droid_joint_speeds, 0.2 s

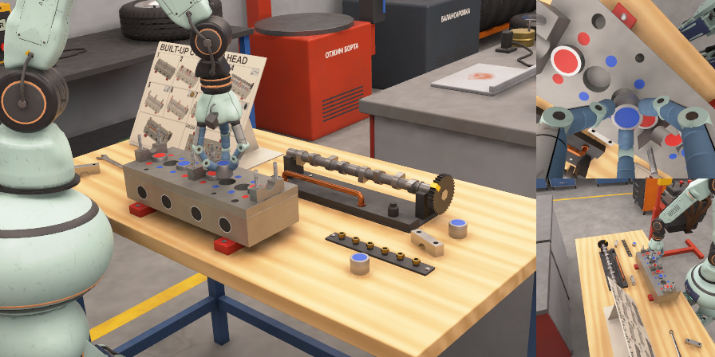R joints 42 8 133 11 33 -150, 239 -226 144, 1 0 -100, -17 99 0, 28, tips 0 -21 146, 20 12 146, -19 11 146. Torso joints 267. Base. Camera -647 -1248 655, 65 66 -38, 69 -72 -6

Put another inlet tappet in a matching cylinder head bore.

[-0.01, 0.14, -0.01, 0.04, -0.13, -0.04, 0.91, 0.000, 0.000, 0.000, 0.000, 0.000, 0.000, 0.000, 0.000, 0.000, 0.000, 0.000, 0.000, 0.00]
